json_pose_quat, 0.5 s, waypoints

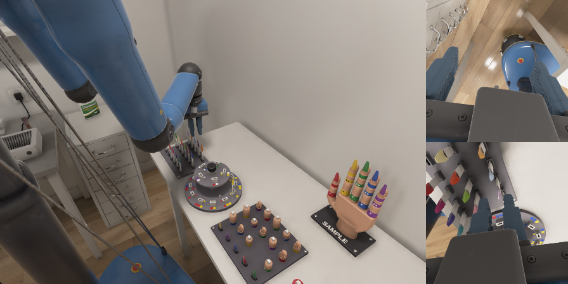R 444 28 128, -1 0 -100, 89 -45 0, 18. L 444 425 173, 0 0 -100, 9 -100 0, 94. Base. Camera -40 -596 634, 55 60 -58, 71 -70 -5
{"right": {"position": [0.444, 0.028, 0.128], "rotation": [0.000, -0.850, -0.526, 0.004], "gripper": 0.018}, "left": {"position": [0.444, 0.425, 0.173], "rotation": [0.001, -0.999, -0.043, 0.000], "gripper": 0.094}, "base": [0.000, 0.000, 0.000]}

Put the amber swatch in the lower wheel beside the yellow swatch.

{"right": {"position": [0.458, 0.082, 0.096], "rotation": [0.001, -0.796, -0.605, 0.001]}}
